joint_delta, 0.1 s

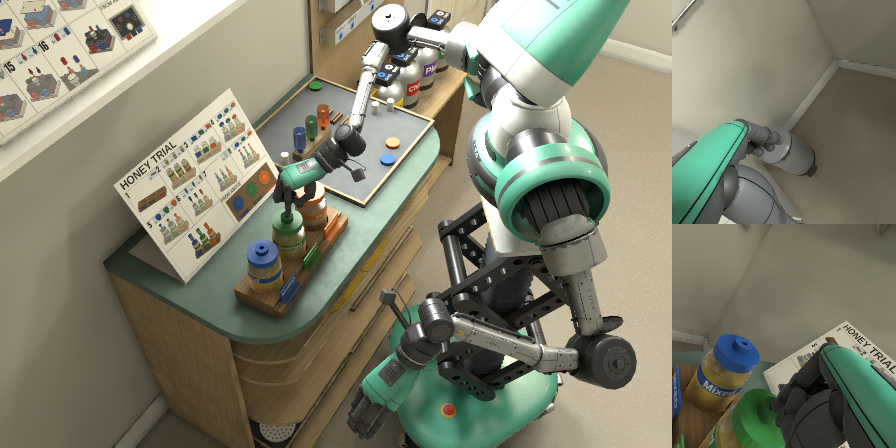R joints 87 46 -107 116 12 -46 89, 518 -39 972, 34 20 -92, 87 31 39, 0, tips 21 44 81, 18 46 124, 7 43 74, -10 40 66, -22 38 59. L joints -24 41 34 132 29 -86 38, 350 454 970, -1 1 -100, -82 -57 0, 96, tips 15 12 123, 21 -106 124, 4 -106 125, -12 -107 122, -28 -104 102. Torso joints 322. Base. Camera 448 1001 2083, -3 -67 -74, -100 5 -1

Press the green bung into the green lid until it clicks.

R482493501486482505507500t501501500i500503501m500500500r500500500l500500500 L503502497496500500501500 B500500500
